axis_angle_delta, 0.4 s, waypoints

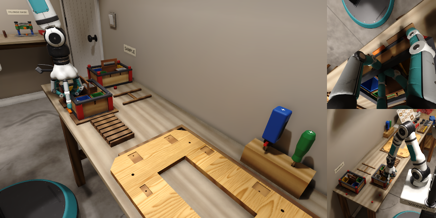R 354 -155 77, 3 -2 -100, 98 -17 3, 10, tips 0 -13 132, 89 -29 145, 7 11 131, -7 11 131, -93 -30 144. Base. Camera 19 -942 484, 68 53 -51, 64 -77 7

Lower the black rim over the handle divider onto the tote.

position: 0.0 0.0 -0.1; rotation: -0.23 -0.97 0.01 0.5; gripper: 1.3; thumb: 0.0 -0.1 0.0; index: 0.0 0.0 0.0; middle: 0.1 0.1 0.0; ring: -0.1 0.1 0.0; little: 0.0 0.0 0.0
base: 0.0 0.0 0.0
